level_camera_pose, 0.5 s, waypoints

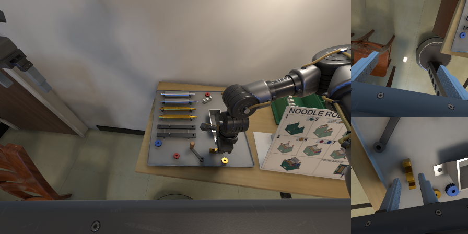R 188 613 259, 0 100 0, 8 0 100, 33. L -402 278 296, 0 100 0, 99 0 -17, 110. Base. Head 0 56. Camera 674, 0 82 57, 100 0 0
R547653315500600500508500600033 L400570324500600500599500483110 B500500500 E500500

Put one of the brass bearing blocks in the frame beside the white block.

R547661315
